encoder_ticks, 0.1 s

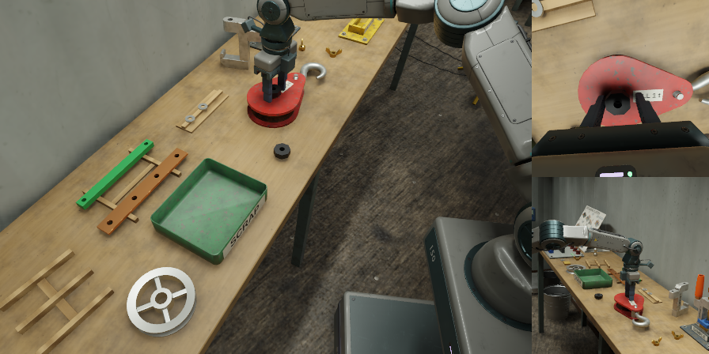R joints 71 62 59 68 -52 75 -166, 525 -443 63, 0 -1 -100, -50 -87 1, 50. Torso joints 464. Camera 465 313 639, 7 -63 -77, -99 -12 1
2856,2758,2714,2822,1458,2904,155,50,464

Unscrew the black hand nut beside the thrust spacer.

2853,2753,2707,2827,1458,2899,181,50,464
